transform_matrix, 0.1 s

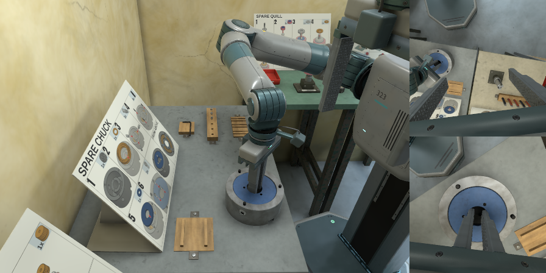R 541 -5 70, 0 0 -100, 84 54 0, 16. L 527 221 414, 0 0 -100, 0 100 0, 128. Base. Camera 846 473 648, -25 -76 -59, -95 32 0
right matrix: -0.535 0.845 -0.003 0.541 0.845 0.535 0.004 -0.005 0.004 0.000 -1.000 0.070; gripper: 0.016
left matrix: -1.000 -0.001 -0.002 0.527 -0.001 1.000 0.000 0.221 0.002 0.000 -1.000 0.414; gripper: 0.128
base: 0.000 0.000 0.000

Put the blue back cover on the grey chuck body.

right matrix: -0.535 0.845 0.000 0.541 0.845 0.535 0.001 -0.005 0.001 0.001 -1.000 0.068; gripper: 0.008
left matrix: -1.000 -0.001 -0.001 0.527 -0.001 1.000 0.001 0.221 0.001 0.001 -1.000 0.414
